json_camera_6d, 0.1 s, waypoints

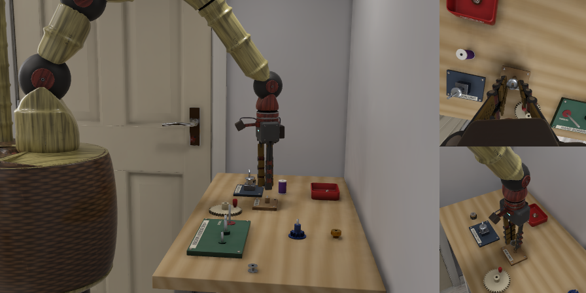R 137 101 1547, 1 98 19, 12 18 -98, 27. Base. Camera 453, 0 -98 -18
{"arm": {"position": [0.137, 0.101, 1.547], "rotation": [0.992, -0.031, 0.119, 0.123, 0.184, -0.975], "gripper": 0.027}, "base": [0.000, 0.000, 0.000]}

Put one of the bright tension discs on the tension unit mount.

{"arm": {"position": [0.130, 0.070, 1.567], "rotation": [0.993, -0.029, 0.116, 0.119, 0.179, -0.977], "gripper": 0.018}, "base": [0.001, 0.001, 0.000]}
